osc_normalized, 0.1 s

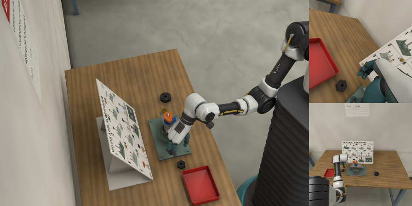R 541 -219 104, 1 0 -100, 98 22 0, 51, tips 15 14 124, 24 80 125, 6 80 125, -10 40 65, -21 39 59. Base. Camera 1062 681 1562, -28 -61 -74, -88 48 -5

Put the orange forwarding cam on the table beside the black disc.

[-0.018, -0.092, 0.082, 0.001, -0.002, -0.096, -0.06, 0.000, 0.000, 0.000, 0.000, 0.000, 0.000, 0.000, 0.000, 0.000, 0.000, 0.000, 0.000, 0.002, -0.001, 0.008, 0.000, 0.000, 0.000]
